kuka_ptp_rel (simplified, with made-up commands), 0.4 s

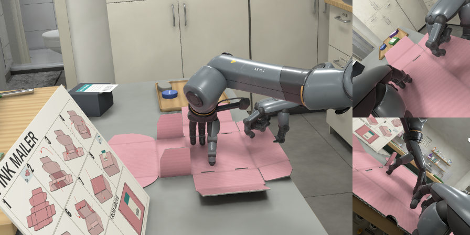R joints -29 21 -50 105 -74 -42 87, 342 -52 788, 37 1 -93, 93 1 37, 26, tips 17 17 108, 27 75 109, 6 44 75, -13 40 67. L joints 24 26 -45 93 62 -63 -49, 481 6 797, 2 -2 -100, 1 100 -2, 96, tips 17 9 122, 29 -107 123, 6 -107 124, -18 -106 121. Torso joints 727. Base. Camera 586 1177 1321, -2 -94 -35, -100 5 -7

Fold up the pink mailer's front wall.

R: PTP_REL {A1 0.10, A2 -1.16, A3 0.24, A4 4.49, A5 7.62, A6 -1.77, A7 -9.55}
R: GRIP(24.9)
R: SET_thumb({thumb_x -0.1, thumb_y 1.0, thumb_z -0.1})
L: PTP_REL {A1 0.03, A2 -0.02, A3 0.01, A4 -0.10, A5 0.06, A6 0.01, A7 -0.07}
